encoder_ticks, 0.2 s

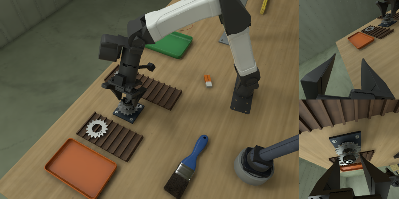R joints 27 27 86 48 66 -51, 433 -66 56, 6 49 -87, -99 13 0, 60. L joints -62 -13 160 22 15 67, 282 344 108, 88 -41 -26, -48 -69 -55, 75. Camera 188 340 665, 23 -57 -79, -93 -37 -1
2356,2359,3030,2599,2795,1463,60,1343,1899,3869,2295,2221,2815,75

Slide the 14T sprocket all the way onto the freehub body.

2356,2365,3036,2590,2795,1466,55,1343,1899,3869,2295,2221,2815,75
